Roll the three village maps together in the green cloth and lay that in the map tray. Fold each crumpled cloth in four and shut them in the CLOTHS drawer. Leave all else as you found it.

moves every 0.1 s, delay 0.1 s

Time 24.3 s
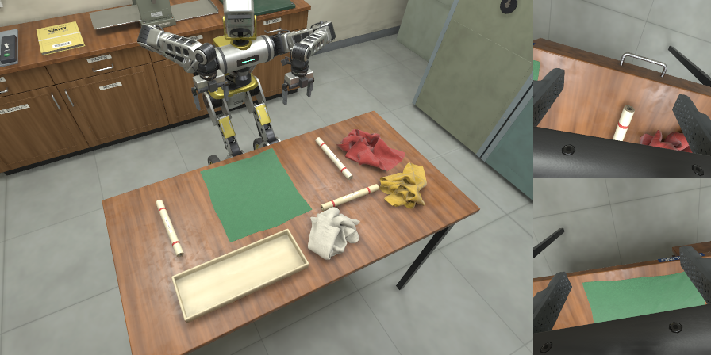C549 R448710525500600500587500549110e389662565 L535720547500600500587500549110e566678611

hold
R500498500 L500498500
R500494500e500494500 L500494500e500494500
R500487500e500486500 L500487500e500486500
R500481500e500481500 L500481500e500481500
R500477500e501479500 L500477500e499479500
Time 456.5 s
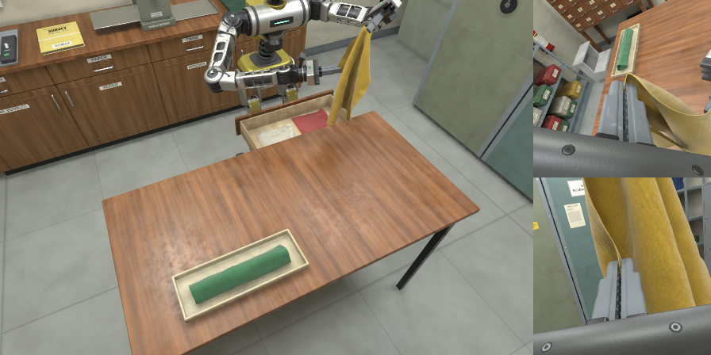C549 R573678540599484498497497400002e449697552 L589637532441537428466569563001e621667623

R485489493499486511500e493463495 L510501513508501503500
R485488493498486511500e498466496 L510501513508501504500
R486487494498486511500e502469497 L509501514508501504500
R486487494499486511500 L509501514509500504500
R486486495499487511500 L508501514509501504500
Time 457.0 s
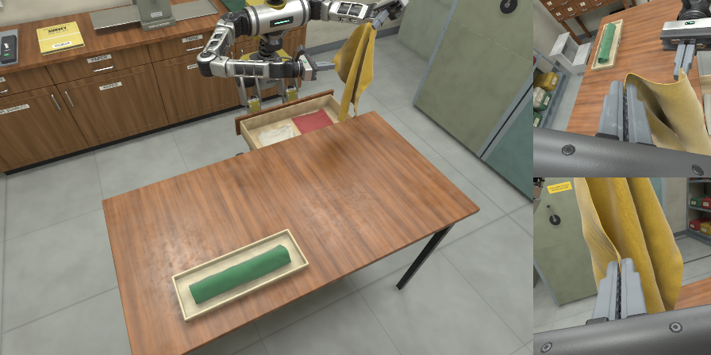C549 R565671536597505524524496403002e446678549 L595637539437543435463557574001e622665625

R488485497498488510500 L506501513509501504500
R489484498498489509500 L504501513510501504500
R490482498498494509500 L502504513509502506500
R490480498496498510500 L499507513507502509500
R490477501495500511500 L498512515506502511500
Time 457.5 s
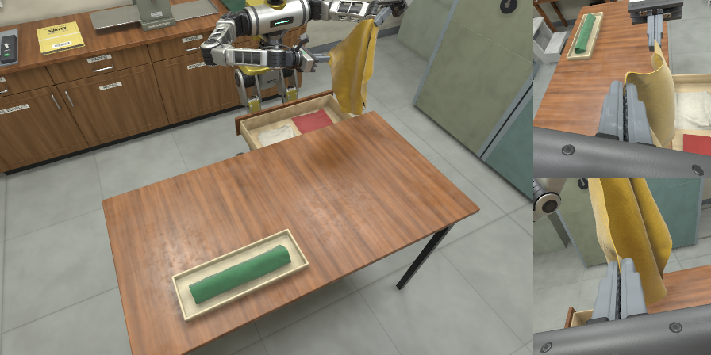C549 R558662534588523542543500410002e451666549 L597638546432547445460540583001e623663627

R489474503495500511500 L497517517506502512500
R489473504495500510500 L496520518507502513500
R490473504495500509500 L495522517508503513500
R492476505496500508500 L495521516508503512500
R493479505497500507500 L494519514506502512500
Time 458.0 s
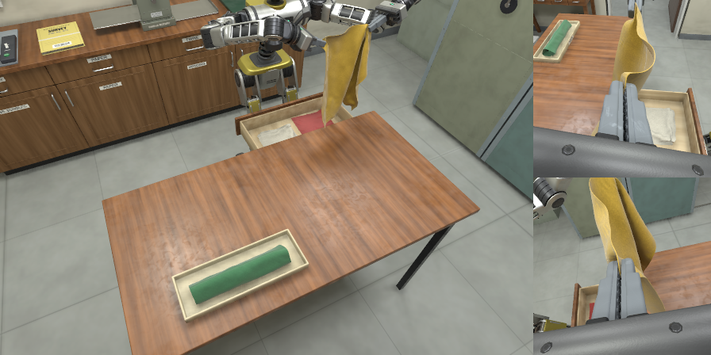C549 R553648535581544538543500410002e453651552 L596648555420537453457519588001e629676634

R496482506497500506500 L492517510502497511500
R498483506497499505500 L491516506498492510500
R500484507498499504500 L489516504495489509500
R501485507498500504500 L487516503495488510500
R502487508498500504500 L484516502495488510500
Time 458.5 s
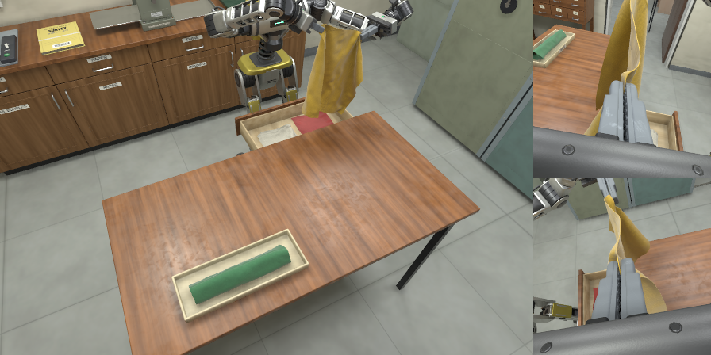C549 R550638538575555536543500410002e457642556 L591658560419521446446508584001e632691646

R503487508498500504500e509485508 L483516500495488509500
R503488507498500504500 L483515499495489509500
R503489507498500503500 L483513500495489509500
R504491507499500502500 L484512499496490508500
R503491507499500502500 L486511499496492507500
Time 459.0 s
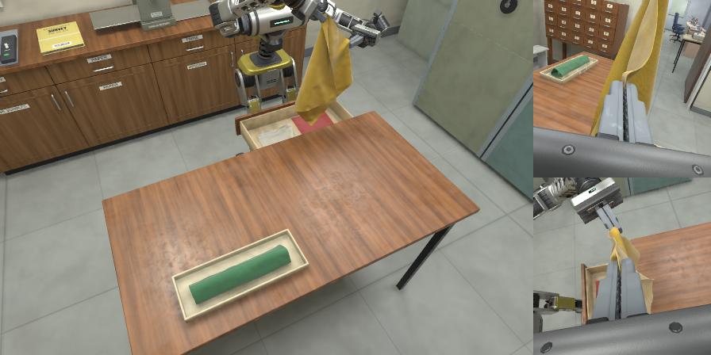C549 R552631542571561534543500410002e462635559 L582666561431502428428504569001e632702661

R502492505499500502500 L489509499497493506500
R502495503499500502500 L491507500498495505500
R501498501 L496504500499497502500
L499501500
L500500500500500500500
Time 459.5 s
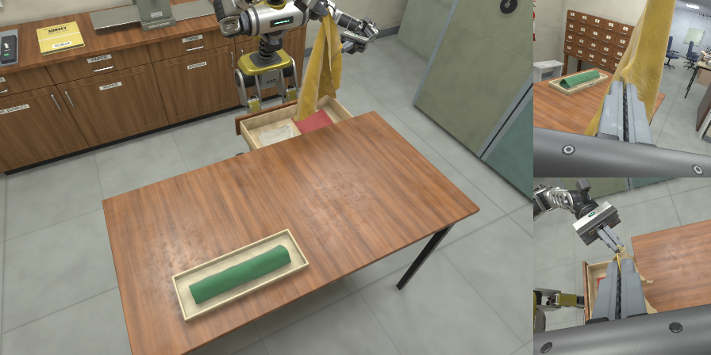C549 R553628545569564533543500410002e466632561 L576670561440491420420500560001e632704666

hold
hold
hold
L500500500500500500526
hold
